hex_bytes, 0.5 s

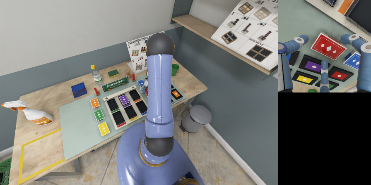R 82 719 530, -1 100 0, -48 0 88, 76, tips 0 -46 147, 41 23 147, -40 23 146. Base. Camera 780, 0 81 59, 100 0 0

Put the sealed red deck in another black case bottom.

79A7F183B7EA8027FD76E800800800800800800800800800800800800
